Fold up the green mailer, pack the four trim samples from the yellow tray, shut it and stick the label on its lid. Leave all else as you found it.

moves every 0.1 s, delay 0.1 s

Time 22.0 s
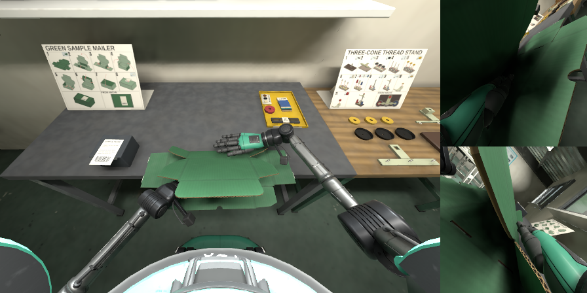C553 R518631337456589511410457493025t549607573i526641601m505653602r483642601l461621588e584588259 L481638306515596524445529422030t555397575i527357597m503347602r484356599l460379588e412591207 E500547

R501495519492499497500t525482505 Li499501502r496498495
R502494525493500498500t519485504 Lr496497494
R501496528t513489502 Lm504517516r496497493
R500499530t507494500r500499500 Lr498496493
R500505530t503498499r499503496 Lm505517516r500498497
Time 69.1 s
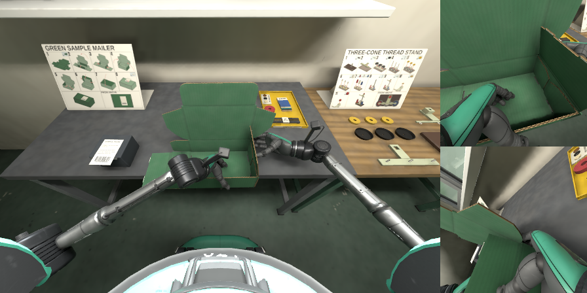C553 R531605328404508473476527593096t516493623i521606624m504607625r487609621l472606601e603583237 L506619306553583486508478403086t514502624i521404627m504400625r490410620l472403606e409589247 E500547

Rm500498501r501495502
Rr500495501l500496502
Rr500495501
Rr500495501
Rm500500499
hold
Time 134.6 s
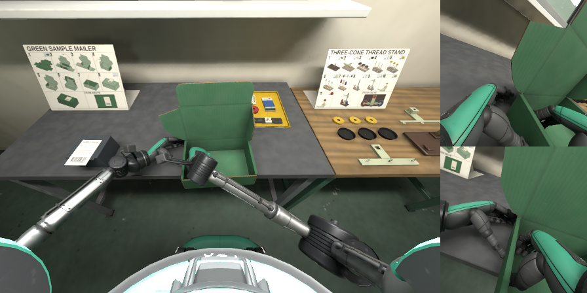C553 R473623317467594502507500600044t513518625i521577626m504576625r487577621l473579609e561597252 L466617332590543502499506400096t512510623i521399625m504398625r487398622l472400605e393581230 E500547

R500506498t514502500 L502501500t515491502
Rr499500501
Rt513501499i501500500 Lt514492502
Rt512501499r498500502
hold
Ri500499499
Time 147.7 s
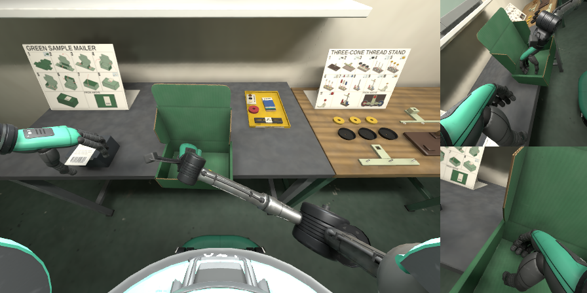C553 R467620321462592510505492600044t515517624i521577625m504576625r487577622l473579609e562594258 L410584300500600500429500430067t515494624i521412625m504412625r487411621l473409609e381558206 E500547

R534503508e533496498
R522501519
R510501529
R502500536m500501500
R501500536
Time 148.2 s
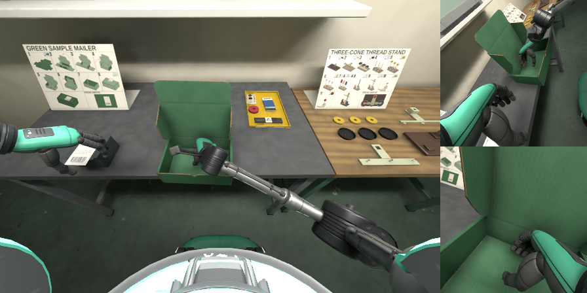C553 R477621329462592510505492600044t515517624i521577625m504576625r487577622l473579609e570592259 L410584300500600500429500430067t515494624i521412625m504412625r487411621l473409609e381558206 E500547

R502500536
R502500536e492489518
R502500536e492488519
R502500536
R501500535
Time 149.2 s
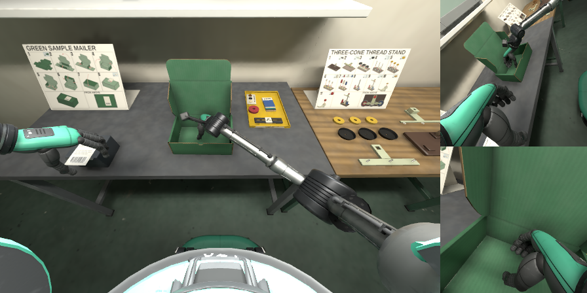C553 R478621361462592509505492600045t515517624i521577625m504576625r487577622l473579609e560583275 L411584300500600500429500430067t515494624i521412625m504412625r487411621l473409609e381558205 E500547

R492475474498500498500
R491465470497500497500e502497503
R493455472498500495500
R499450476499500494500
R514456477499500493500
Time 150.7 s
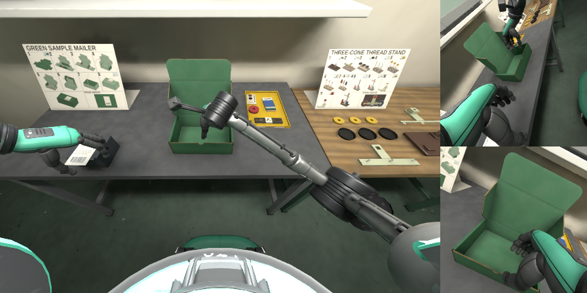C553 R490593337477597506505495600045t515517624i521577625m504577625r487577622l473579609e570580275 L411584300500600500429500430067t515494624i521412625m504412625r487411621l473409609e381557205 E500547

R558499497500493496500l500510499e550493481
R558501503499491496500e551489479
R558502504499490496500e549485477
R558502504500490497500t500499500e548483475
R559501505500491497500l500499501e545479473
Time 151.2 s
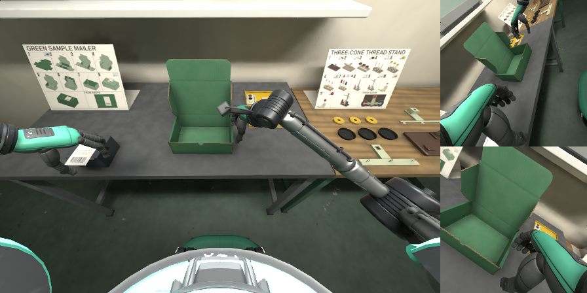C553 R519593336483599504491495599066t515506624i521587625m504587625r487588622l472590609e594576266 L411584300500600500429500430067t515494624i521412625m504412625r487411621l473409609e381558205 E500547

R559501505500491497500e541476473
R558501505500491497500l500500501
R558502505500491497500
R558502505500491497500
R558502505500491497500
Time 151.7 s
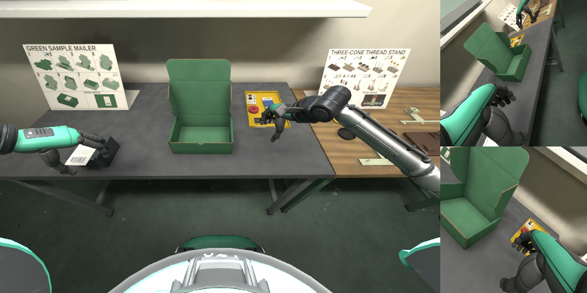C553 R548594338488599502475495597067t515506624i521587625m504587625r487588622l473589609e614565252 L411584300500600500429500430067t515494624i521412625m504412625r487411621l473409609e381558205 E500547

R558502505500491497500
R558501505500491497500
R558501505500491497500
R558501505500491497500
R558502505500491497500
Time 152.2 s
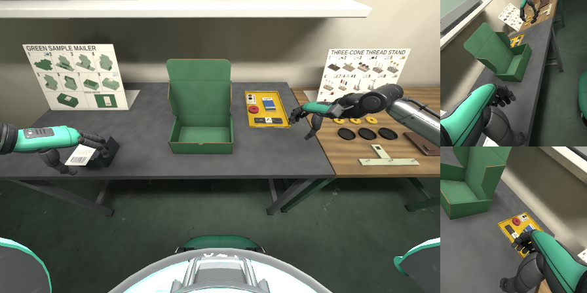C553 R577594340493600501460497591067t515506624i521587625m504587625r487588622l473589609e624551241 L411584300500600500429500430067t515494624i521412625m504412625r487411621l473409609e381558205 E500547

R558502505500491496500
R555501505500491496500
R550501505500492497500
R541501504500494498500
R531501503500495498500
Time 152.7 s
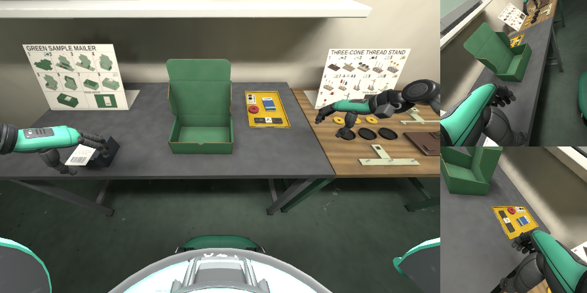C553 R605595342498600500447499585067t515506624i521587625m504587625r487588622l473589609e625547239 L411584300500600500429500430067t515494624i521412625m504412625r487411621l473409609e381558205 E500547

R519501501
R509500500
hold
hold
hold
B500498503
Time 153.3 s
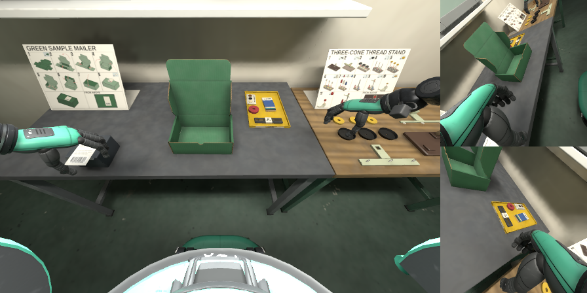C553 R612596343500600500444500583067t515506624i521587625m504587625r487588622l473589609e625548241 L411584300500600500429500430067t515494624i521412625m504412625r487411621l473409609e381558206 E500547

B500494511
R500500500500499500500 B501488524
B501481537
B502474550
B503469560
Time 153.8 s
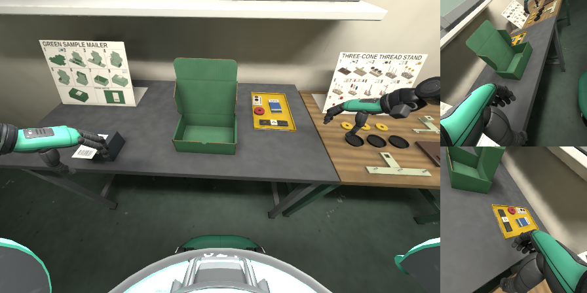C553 R612595343500600500443500582067t515506624i521587625m504587625r487588622l473589609e624549239 L411585300500600500429500430067t515494624i521412625m504412625r487411621l473409609e380557208 E500547

B504464569
B504461576
B504459582
B505458584
B505457583
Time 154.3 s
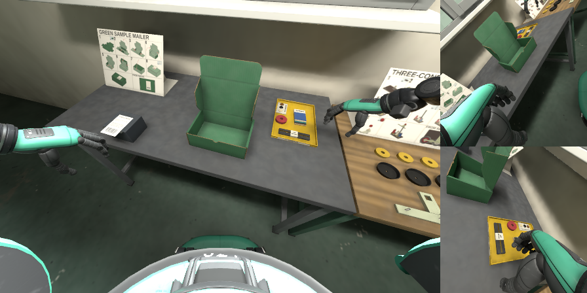C553 R612596343500600500443500582067t515506624i521587625m504587625r487588622l473589609e623549238 L410584300500600500429500430067t515494624i521412625m504412625r487411621l473409609e379558209 E500547

B505458581
B504461576
B503465569
B502469560
B502474550
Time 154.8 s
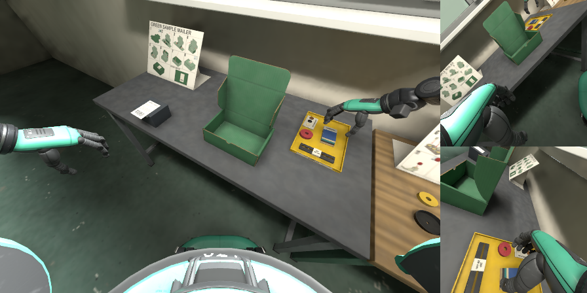C553 R612596343500600500443500582067t515506624i521587625m504587625r487588622l473589609e623549238 L410584300500600500429500430067t515494624i521412625m504412625r487411621l473409609e379558208 E500547

B502480538
B501488524
B500495511
hold
hold
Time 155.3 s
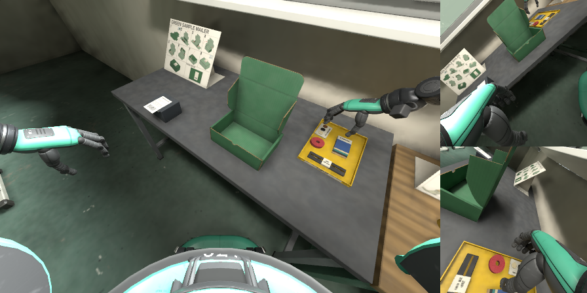C553 R612596343500600500443500582067t515506624i521587625m504587625r487588622l473589609e624549241 L410584300500600500429500430067t515494624i521412625m504412625r487411621l473409609e381558205 E500547

hold
hold
hold
hold
hold
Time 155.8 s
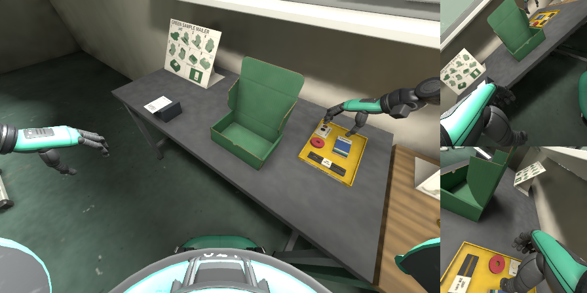C553 R612596343500600500443500582067t515506624i521587625m504587625r487588622l473589609e624549241 L410584300500600500429500430067t515494624i521412625m504412625r487411621l473409609e381557205 E500547

hold
Re497509501
Re495515501
R500500500e492522502
Re490523503
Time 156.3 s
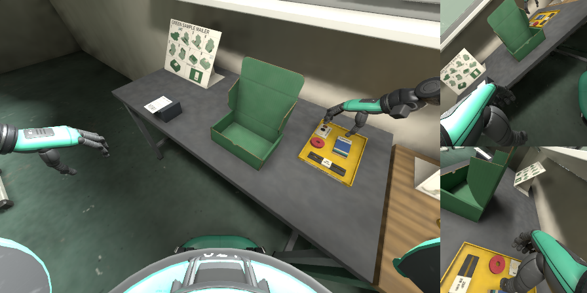C553 R612596343500600500443500582067t515506624i521587625m504587625r487588622l473589609e624552241 L411584300500600500429500430067t515494624i521412625m504412625r487411621l473409609e381557205 E500547

Re489523504
hold
hold
hold
hold
R508501499500497500500t500499500i500501500m500501500r500501500l500502499
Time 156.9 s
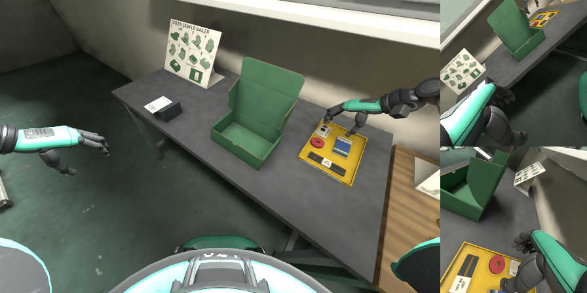C553 R612596343500600500443500582067t515506624i521587625m504587625r487588622l473589609e620559242 L411584300500600500429500430067t515494624i521412625m504412625r487411621l473409609e381558205 E500547

R518503497500493500500
R529506495500489500500
R536507493500486500500
R537507493500486500500
R532506494501487500500l499504499
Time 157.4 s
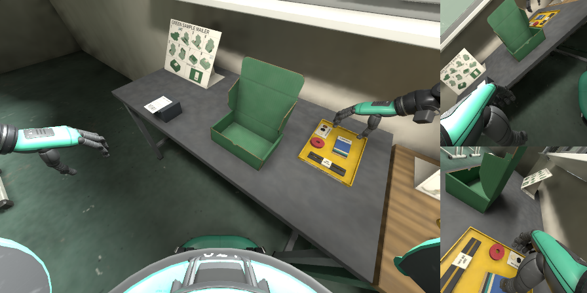C553 R624598340499600500431500572068t515505624i521588625m504588625r487589622l474587610e620559245 L411584300500600500429500430067t515494624i521412625m504412625r487411621l473409609e381558205 E500547

R525505495500490499500
R519503497500493499500
R511502498500496499500
R504501499
hold
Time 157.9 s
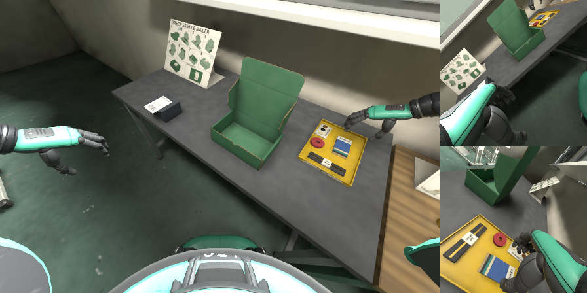C553 R633600338500600500422500562068t515505624i521588625m504588625r487589622l473591609e618557252 L411584300500600500429500430067t515494624i521412625m504412625r487411621l473409609e381558205 E500547

hold
R500507500
R500516500
R500527500499499500500
R500531500
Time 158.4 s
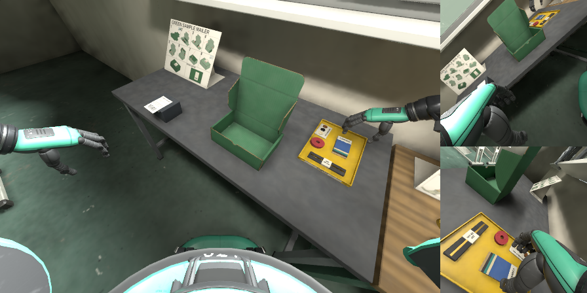C553 R634604338500600500422500562068t515505624i521588625m504588625r487589622l473591609e617558252 L411584300500600500429500430067t515494624i521412625m504412625r487411621l473409609e381558206 E500547

R499531500500499500500
R500527500500499500500
R500522500
R500516500
R500509500
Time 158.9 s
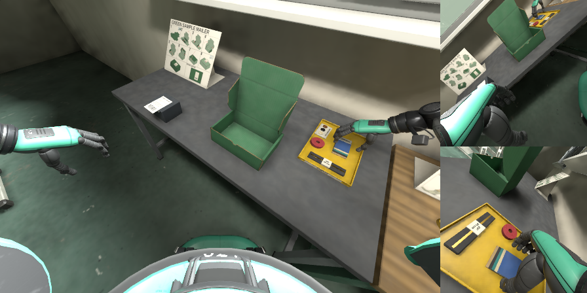C553 R633618338500600499420500561068t515505624i521588625m504588625r487589622l473591609e614561256 L411584300500600500429500430067t515494624i521412625m504412625r487411621l473409609e381558205 E500547

R500503500
hold
hold
R500501500
R500503500
R500505500
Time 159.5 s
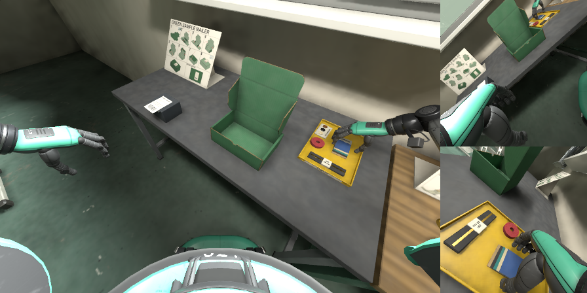C553 R633620338500600499421500561068t515505624i521588625m504588625r487589622l473591609e613562256 L411584300500600500429500430067t515494624i521412625m504412625r487411621l473409609e381558205 E500547

R500506500
R500506500
R500506500
R500506500
R500506500
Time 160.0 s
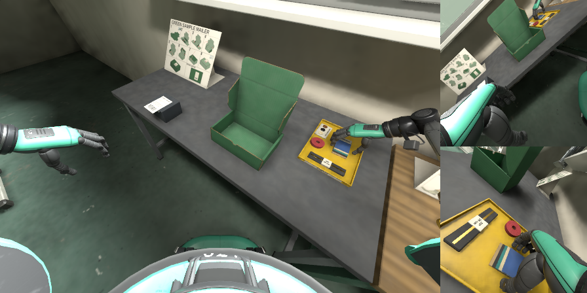C553 R633624338500600499421500561068t515505624i521588625m504588625r487589622l473591609e612563257 L411584300500600500429500430067t515494624i521412625m504412625r487411621l473409609e381558205 E500547

R500506500
R500506500
R501507499
R501499500m500501501
hold
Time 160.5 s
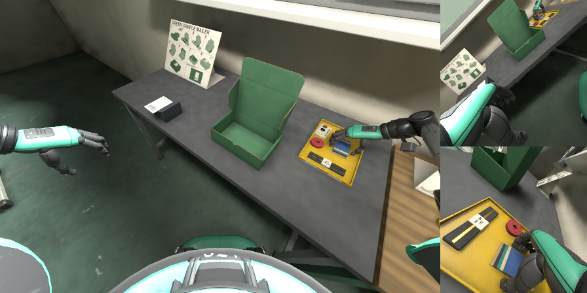C553 R634625339500600500420500561068t515505624i521588625m504588625r487589622l473591609e612563258 L411585300500600500429500430067t515494624i521412625m504412625r487411621l473409609e381558206 E500547

R500500500
hold
hold
hold
Rt500506500i500494500m500494500r500495500l500494501
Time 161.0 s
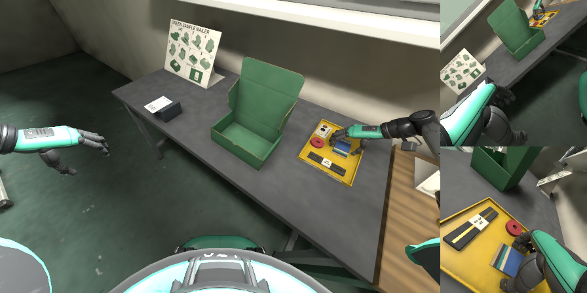C553 R633624338500600500421500561069t515505624i521588625m504589625r487589622l473591609e612563258 L411584300500600500429500430067t515494624i521412625m504412625r487411621l473409609e381558206 E500547

Rt500511500i500489500m500489500r500489500l500489501
Rt501509500i500496500m500497500r500495500l500495500
Rt501522497i500490499m500494499r500495500l500496499
Rt503533492i500484497m500492498r500495499
Rt502535491i500480497m500490498
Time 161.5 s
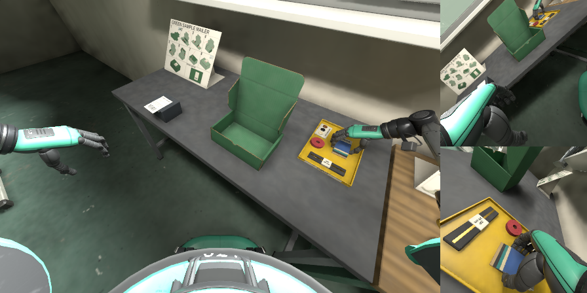C553 R633624338500600500420500561052t515515624i521581625m504582625r487582622l473581609e612563258 L411584300500600500429500430067t515494624i521412625m504412625r487411621l473409609e381558206 E500547

R501497500i500478496m500488498l499498500
R500493500t501530493i500480497l499497500
R500491500t500526494i500484498m501491499
Rt500521496i500487499m501494499r501496500
R500497500t499517497i500490499m500495499r501497500
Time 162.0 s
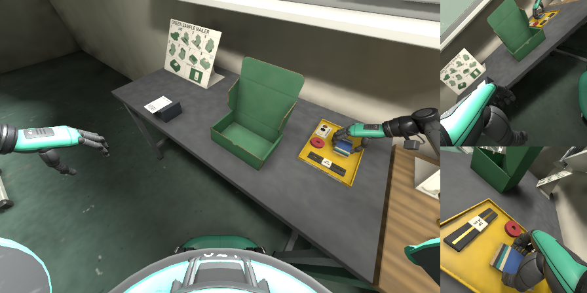C553 R633622338500600499420501561051t516515624i521580625m504581625r487581622l472578609e613563257 L411584300500600500429500430067t515494624i521412625m504412625r487411621l473409609e381558205 E500547

Rt499514498i500492499m500496499
Rt498512498i499493499r500497500
R500498500t499511499
R500488500t499514498i500491499
R499477499500501500500t500518497i500490499m500495499
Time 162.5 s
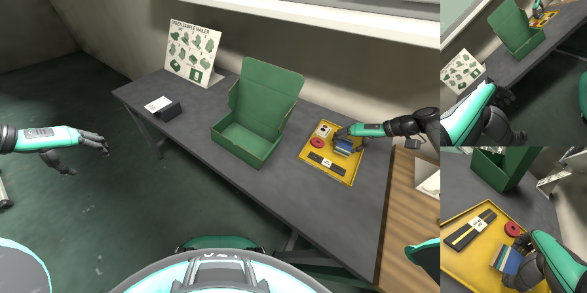C553 R633622338500600499421500561052t515514624i521580625m504581625r488580622l472578609e613563257 L411584300500600500429500430067t515494624i521412625m504412625r487411621l473409609e381558205 E500547

R492470496500505500500t500520497i500490499r500497499
R484471492500510501500t500521497i500489499
R475478487500514503500t500520497
R469486485500518504500
R465491484500520504500
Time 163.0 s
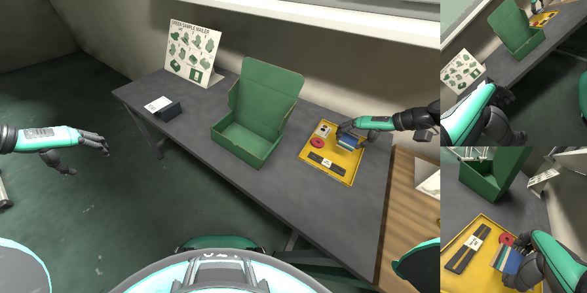C553 R625609334498600500433499574051t515514624i521580625m504581625r487581621l472578609e619562240 L411584300500600500429500430067t515494624i521412625m504412625r487411621l473409609e381558206 E500547

R465491484500520503500
R465491484500520504500t500518497i499490499
R465491484499520504500
R465492483499520504500
R465492484500520503500
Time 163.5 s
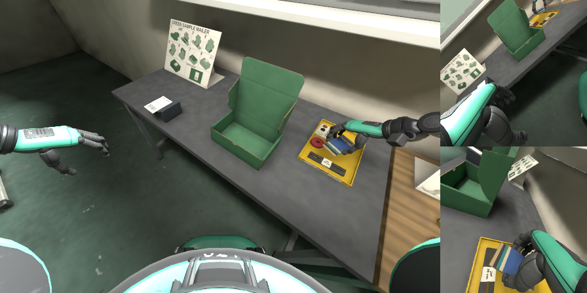C553 R609604327493600501460496592051t515514624i520580625m504581625r487581621l472578609e622561224 L411584300500600500429500430067t515494624i521412625m504412625r487411621l473409609e381558206 E500547

R465492484500520504500
R466491484500520504500
R466491484499520504500
R466491484499520503500
R466491484499520503500
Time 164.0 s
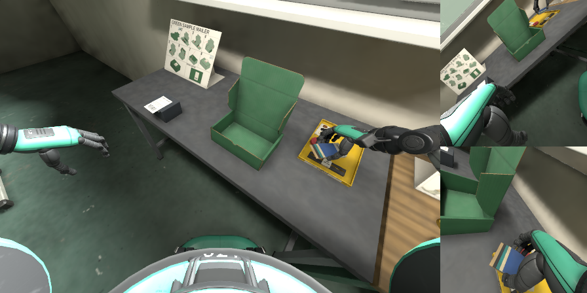C553 R590600319488599505497495600051t515514624i520580625m504581625r487580621l472578609e617567211 L411584300500600500429500430067t515494624i521412625m504412625r487411621l473409609e381558206 E500547

R465491485500520503500
R461493489499520503500
R457494496499520503500
R453496504500520503500
R451497509500520503500
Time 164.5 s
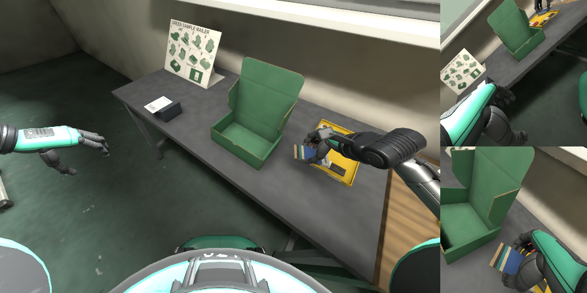C553 R570597316486599509532496595051t515514624i520580625m504581625r487580621l472578609e613574218 L411584300500600500429500430067t515494624i521412625m504412625r487411621l473409609e381558206 E500547

R448498506500520504500
R445498501500519504500
R444498500500514503500
R446498505499508501500
R451499517499504500500
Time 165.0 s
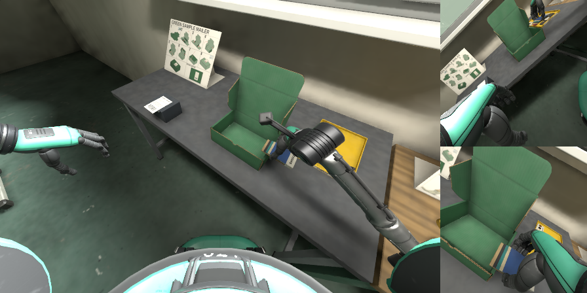C553 R546595318484598514556497583051t515514624i520580625m504581625r487580621l472578609e600586238 L411584300500600500429500430067t515494624i521412625m504412625r487411621l473409609e381557206 E500547

R456499530
R464499541
R472500548499499499500
R488504551496501496500
R502512550493502493500
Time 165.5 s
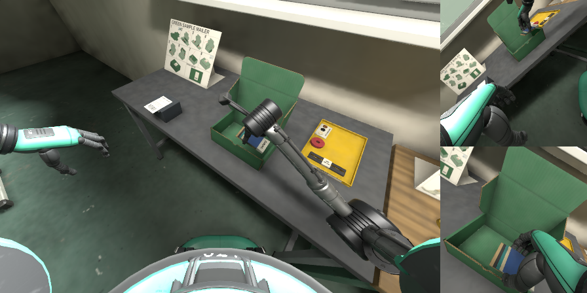C553 R527595335486598512558498581051t515514624i520580625m504581625r487580621l472578609e579590259 L411584300500600500429500430067t515494624i521412625m504412625r487411621l473409609e381557205 E500547

R510528537492503492500e490489521
R509544520493502492500e496496507
R507551506495502494500
R506548500497501496500
R505538498
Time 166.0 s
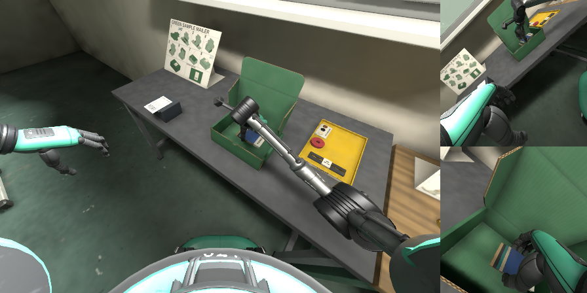C553 R530613348499600501561500579051t515514624i520580625m504581625r487580621l472578609e572586268 L411584300500600500429500430067t515494624i521412625m504412625r487411621l473409609e381558205 E500547

R504527498
R502515499
hold
hold
hold
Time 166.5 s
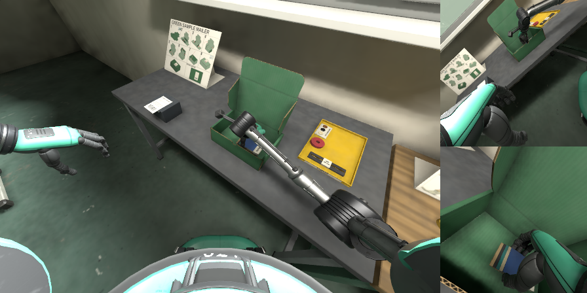C553 R531622347500600500561500579051t515514624i520580625m504581625r487580621l472578609e573589264 L411585300500600500429500430067t515494624i521412625m504412625r487411621l473409609e381558205 E500547

R500501499
R500503500
R500505500
R500505500
R500506499500501500500
R500506499
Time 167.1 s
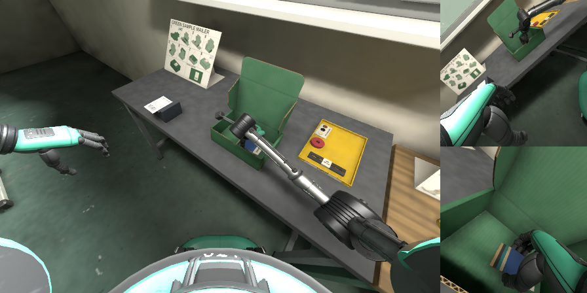C553 R531624347500600500562500579051t515514624i520580625m504581625r487581621l472578609e572589263 L411585300500600500429500430067t515494624i521412625m504412625r487411621l473409609e381558205 E500547

R500500500500500500500
hold
hold
hold
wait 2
Rt500517497i501491499m500496500r500498500
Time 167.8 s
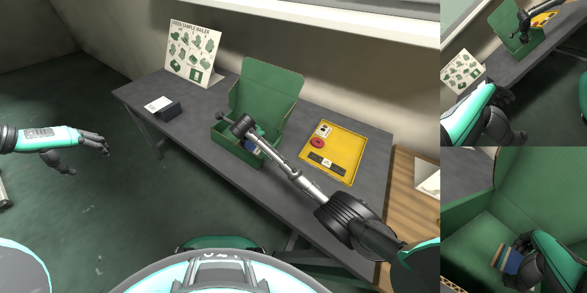C553 R531624347500600500562500579051t514514624i521580625m504581625r487581621l472578609e572589263 L411585300500600500429500430067t515494624i521412625m504412625r487411621l473409609e381558206 E500547

Rt500508499i500496500m500498500r500499500
Rt500499500i499500500m500501500r500501500
Rt500499500i499501500l500501500
Rt500499500i500502500m500502500r500502500l500502500
Rt500498500i500502500m500502500r500503500l500503500
Rt500496500i500504500m500504500r500504500l500505500
Rt500495500i500504500m500506500l500509500
Rt500497500i501503500m500506500
Rl501502500
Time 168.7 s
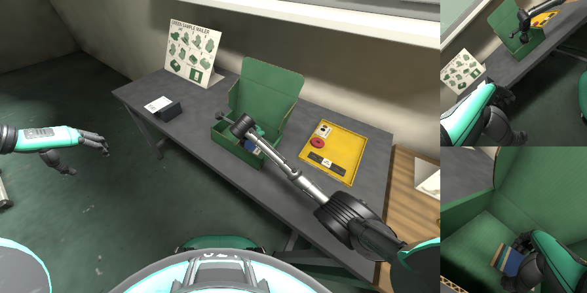C553 R531624347500600500562500579063t514508624i520586625m504586625r487586621l472586609e572589263 L411585300500600500429500430067t515494624i521412625m504412625r487411621l473409609e381558206 E500547

R501499499m500503500l500501500
R501495499
R500489500t501500500m500499500l500501500
R500488500m500496500
hold
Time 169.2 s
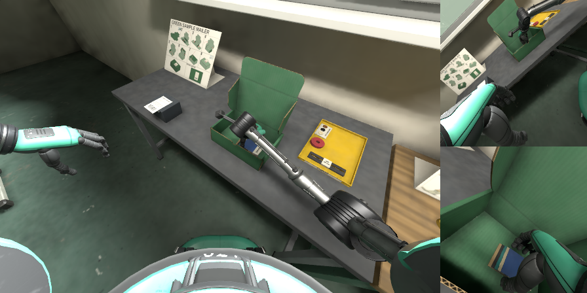C553 R531622347500600500562500579065t515508624i521586625m504589625r487586621l472588609e572589264 L411584300500600500429500430067t515494624i521412625m504412625r487411621l473409609e381558205 E500547

R500498500
hold
hold
R500489500
R500476500
R500462499502500502500
